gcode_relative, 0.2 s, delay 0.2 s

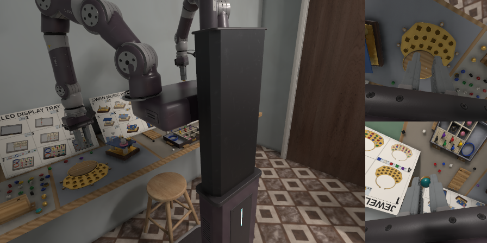R 429 -263 334, 0 0 -100, -59 81 0, 16. L 303 366 171, -1 -1 -100, -28 96 0, 22. Base. Camera -497 439 497, 76 -54 -36, -61 -79 -7

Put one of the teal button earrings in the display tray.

T1 G91 G1 X-17.1 Y4.1 Z-37.7 A0.1 B0.3 C-4.9 S8.1
T2 G91 G1 X-12.1 Y35.3 Z-18.2 A-0.4 B-0.4 C-10.0 S26.3
